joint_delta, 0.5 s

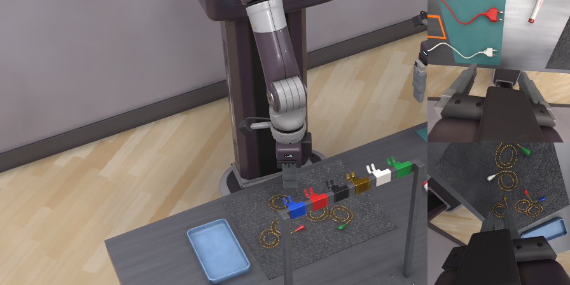R joints -1 61 13 70 0 37 -68, 549 -178 77, -1 0 -100, 94 -35 -1, 24. L joints 1 38 20 89 0 34 -1, 492 197 162, 0 0 -100, 0 -100 0, 94. Torso joints 789. Base. Camera 1588 -537 1128, -75 15 -65, 27 96 -10

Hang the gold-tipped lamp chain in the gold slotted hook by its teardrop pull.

R502601481409497506416500 L500500500500500501500500 B500500500
